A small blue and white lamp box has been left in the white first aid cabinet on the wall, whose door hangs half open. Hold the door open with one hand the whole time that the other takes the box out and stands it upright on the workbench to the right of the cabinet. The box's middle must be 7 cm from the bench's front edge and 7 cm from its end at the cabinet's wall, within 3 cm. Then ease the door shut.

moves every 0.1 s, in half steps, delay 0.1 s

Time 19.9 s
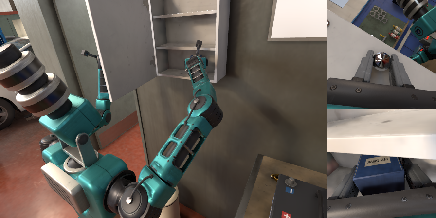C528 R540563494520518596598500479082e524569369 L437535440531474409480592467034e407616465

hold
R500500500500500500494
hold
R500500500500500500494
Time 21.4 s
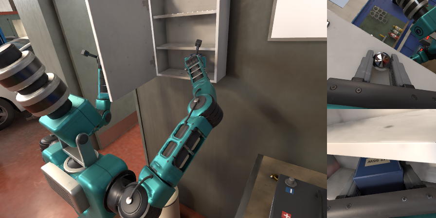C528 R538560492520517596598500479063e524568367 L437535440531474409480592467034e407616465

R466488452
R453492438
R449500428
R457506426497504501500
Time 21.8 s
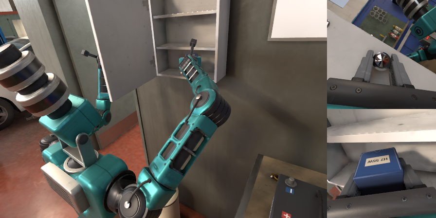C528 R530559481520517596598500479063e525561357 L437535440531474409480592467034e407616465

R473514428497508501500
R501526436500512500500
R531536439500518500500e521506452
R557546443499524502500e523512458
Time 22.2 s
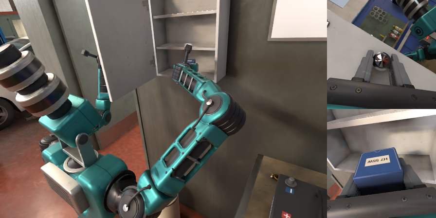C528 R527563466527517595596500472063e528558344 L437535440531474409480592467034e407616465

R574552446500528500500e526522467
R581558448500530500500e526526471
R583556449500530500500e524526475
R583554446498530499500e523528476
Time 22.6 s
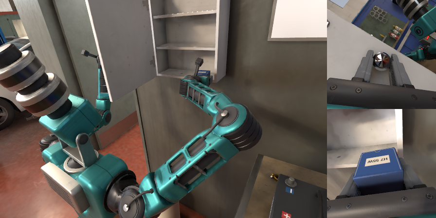C528 R546576452549517586587500450063e535563334 L437535440531474409480592467034e407616465

R581556445497532501500e522528478
R581560448499532502500e519528483
R579560452500530500500e518528490
R578564458500530500500e523538497
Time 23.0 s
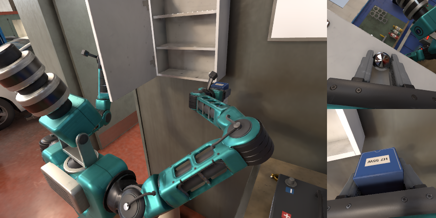C528 R561587442565518574575500434063e539568330 L437535440531474409480592467034e407616465

R578566462500530500500e525548505
R579570468500532500500e520542514
R577570471500532500500e513532521
R575572472500530500500e510530527
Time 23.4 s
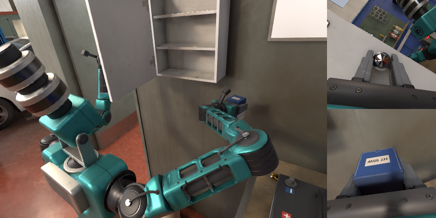C528 R581604433583518554555500416063e544579332 L437535440531474409480592467034e407616465

R575574472500530500500e509530528
R575572472500530500500e507532532
R576572470500530500500e506534534
R576574470500530500500e504538540
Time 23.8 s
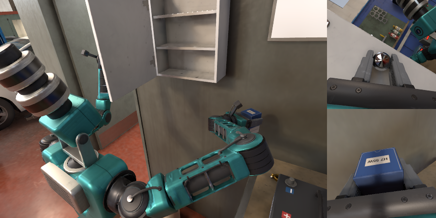C528 R598620427593518533534500406063e546586339 L437535440531474409480592467034e407616465

R573574471500530500500e502540543
R573574471500532500500
R571572470500530500500
R562572474500526500500
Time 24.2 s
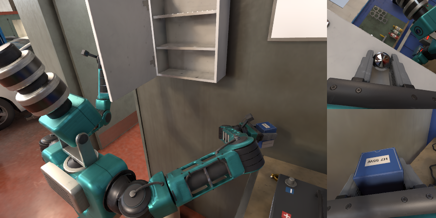C528 R612634421598517513513500401063e546593347 L437535440531474409480592467034e407616465

R552574479500522500500
R536574486499516502500
R521572492499508502500
R508566498500504500500
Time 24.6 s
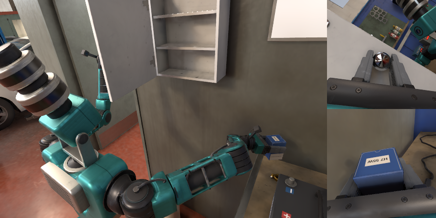C528 R622650417598517499499500400063e544606356 L437535440531474409480592467034e407616465

R502556501
R500540500
R500526500
R500512500
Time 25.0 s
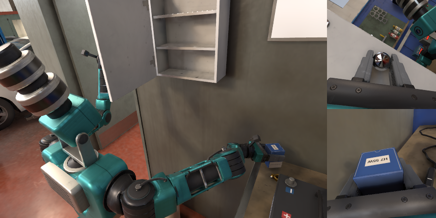C528 R623662417599517497497500400063e542615361 L437535440531474409480592467034e407616465

hold
hold
hold
R500504500
R500508500
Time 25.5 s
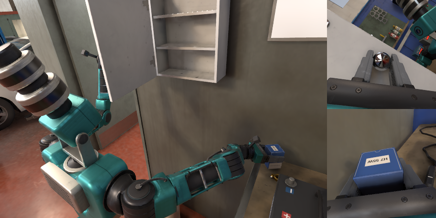C528 R623663417598517497497500400063e541616361 L437535440531474409480592467034e407616465

R500512500
R500512500
R500512500
R500512500
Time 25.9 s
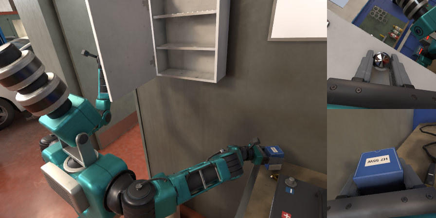C528 R623665417599517497497500400063e541618362 L437535440531474409480592467034e407616465

R500510500
R500500500
hold
hold
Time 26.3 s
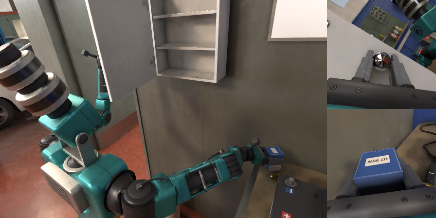C528 R623666417599517497497500400063e541618362 L437535440531474409480592467034e407616465

hold
hold
hold
R500500500500500500519
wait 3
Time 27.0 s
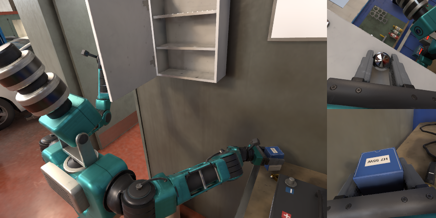C528 R623666417599517497497500400071e541618362 L437535440531474409480592467034e407616465

hold
hold
R500500500500500500512
R493498500501500503500
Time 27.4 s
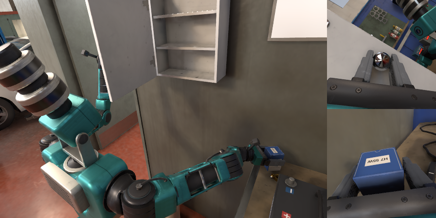C528 R623666417599517497497500400086e541618362 L437535440531474409480592467034e407616465

R480492502500500507500
R460484502500500512500
R437476500502500517500
R423468501501500522500
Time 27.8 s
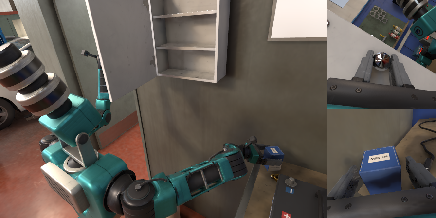C528 R614662417597525498498500400094e544611357 L437535440531474409480592467034e407616465

R416464501501500526500
R426468503500500523500
R448478502499500518500
R472488500498502511500
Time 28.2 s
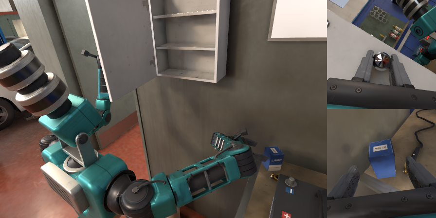C528 R600656417592540499498500400094e546604352 L437535440531474409480592467034e407616465

R490496501
R497500501
hold
hold
L501500498
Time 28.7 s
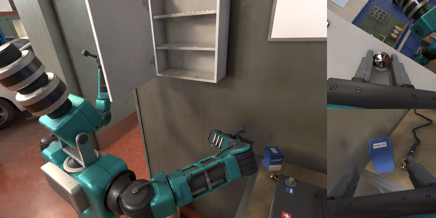C528 R597655417591542498498500400094e546602351 L437535440531474409480592467034e407616465

L505500496500498500500
L512500491500494500500
L520500486500492500500
L527500481500488500500
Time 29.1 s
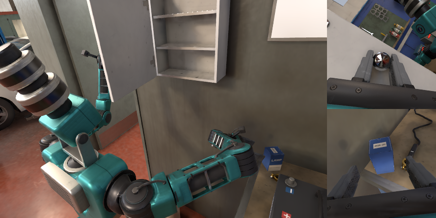C528 R598655417591542498497500400094e546602351 L440535438535474410481592466034e407617465

L536500477500484500500
L547500475500480500500
L557500473500478500500
L567500472500474500500
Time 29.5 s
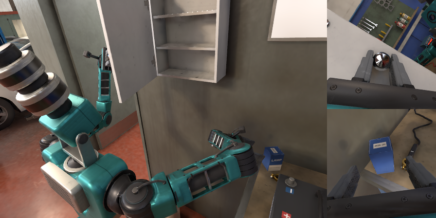C528 R597655417591542498497500400094e546602351 L448535434546474415486592464034e407619464

L579500472500470500500
L590500477500468500500
L600500480500466500500
L605500487502462501500
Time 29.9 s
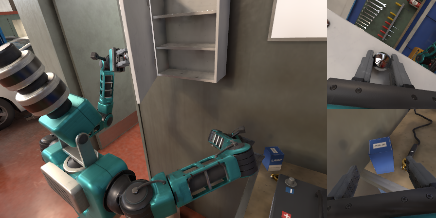C528 R597655417591542498497500400094e546602351 L470535428567474431496592461034e409619463

L607500496502462501500
L607500503502462501500
L608500510502462501500
L607500519502462501500
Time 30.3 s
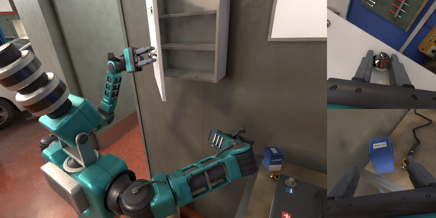C528 R597655417591542498497500400094e546602351 L491535427583474450506592461034e412615463

L605500527502462501500
L603500535502462501500
L600500543502462501500
L593500547502464501500
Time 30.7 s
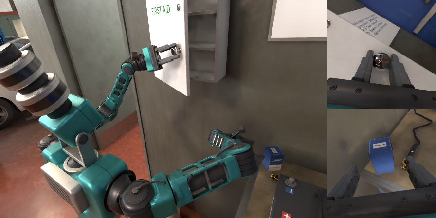C528 R597655417591542498497500400094e546602351 L514535433594474477517592465034e418608460

L582498550502466501500
L571500549501470503500
L560500547501472503500
L551500544499476502500
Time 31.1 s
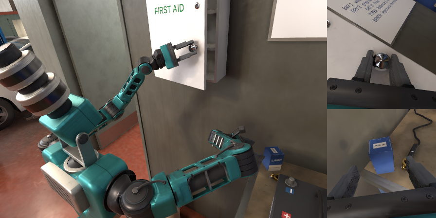C528 R598655417591542498497500400094e546602351 L531535444596474501525592470034e428604454

L542500539499480502500
L532500533499484502500e516480484
L526500527499488502500
L517500519499492502500
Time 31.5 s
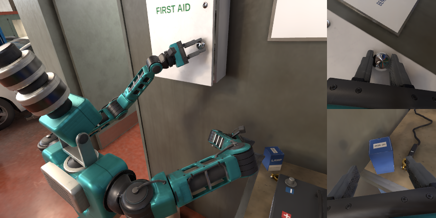C528 R598655417591542498497500400094e546602351 L540535452595474515529592474034e434601449

L510500511499494502500
L506500506
hold
hold
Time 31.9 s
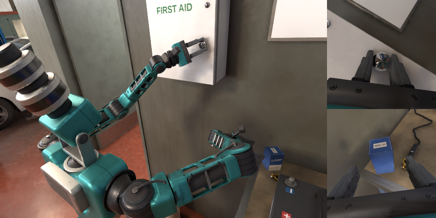C528 R598655418591542498497500400094e546602351 L542535454595474519530592476034e436599447

hold
L502500501
L504500505501498503500
L505500508501496503500
L505500508501496503500
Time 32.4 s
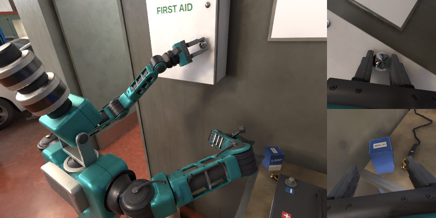C528 R598655418591542498498500400094e546602351 L543535455594474520531592476034e437599446

L505498508501496503500
L505500508501496503500
L505498508499496502500
L507500509499496502500
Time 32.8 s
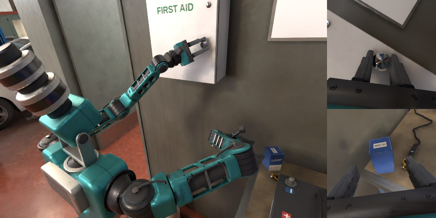C528 R598655417591542498498500400094e546602351 L544535457594474522531592477034e438598445

L509498512502496501500
L502502501500500500500
L502500501500498500500
hold
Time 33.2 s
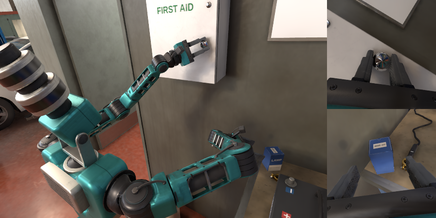C528 R598655418591542498497500400094e546602351 L544535457594474523531592477034e438599445

hold
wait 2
L502500501502500501516
L501498503502498501500
hold
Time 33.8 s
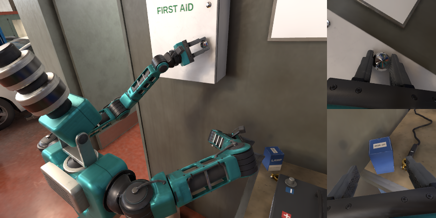C528 R597655417591542498497500400094e546602351 L544535457594474524531592477034e438599445

hold
hold
hold
L499502497500500500540
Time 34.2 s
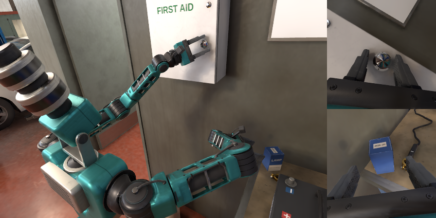C528 R597655417591542498497500400094e546602351 L544534457593474524531592478050e438598444

L490504494500500500540
L477506489500500500536
L455508478
L437512465
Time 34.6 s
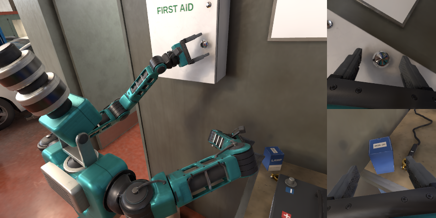C528 R598655417591542498498500400094e546602351 L539536454593474524531592478085e437603447

L427514462e471538529
Re500500500 L430514461e470530527
L447512469
L466508480
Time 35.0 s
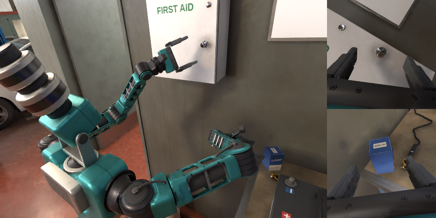C528 R597655417591542498497500400094e546602351 L525538447593474524532592478094e432609451

L483504490
hold
hold
hold
